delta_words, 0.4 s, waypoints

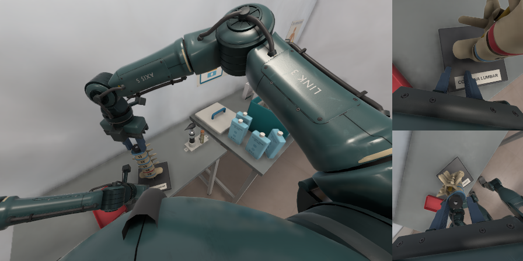R -204 358 270, 1 100 -2, 99 -1 -15, 40. L -244 608 230, 4 88 48, 100 0 -8, 30. Base. Camera 641, 0 72 70, 100 0 0

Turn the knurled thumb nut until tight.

R left 1 away 2 ccw 46 tipleft 1 L left 1 down 6 away 2 tipaway 0 open 1 B500500500
